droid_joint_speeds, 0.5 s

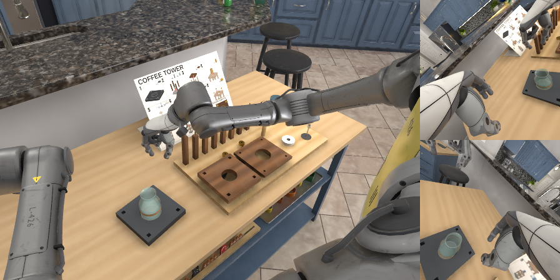R joints 44 21 -51 97 23 -77 46, 677 -5 210, 0 1 -100, 94 34 1, 17, tips 15 27 134, 17 73 135, 7 47 80, -11 43 71. L joints 47 55 -44 93 70 -58 0, 726 288 262, 0 0 -100, -77 64 0, 60, tips 12 -13 134, 26 -89 135, 7 -89 135, -11 -44 71. Torso joints 861. Base. Camera 186 463 836, 42 -64 -65, -83 -56 2

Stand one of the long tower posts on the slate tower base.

[-0.08, 0.13, 0.22, 0.11, -0.14, -0.35, 0.35, 0.83, -0.002, -0.013, 0.002, -0.003, 0.018, 0.003, 0.000, 0.000, 0.005, 0.000, 0.000, 0.004, 0.00, 0.00, 0.00, 0.00, 0.00, 0.00, 0.00, 0.42, 0.000, 0.000, 0.000, 0.000, 0.000, 0.000, 0.000, 0.000, 0.000, 0.000, 0.000, 0.000, 0.000, 0.000, 0.000, 0.000]
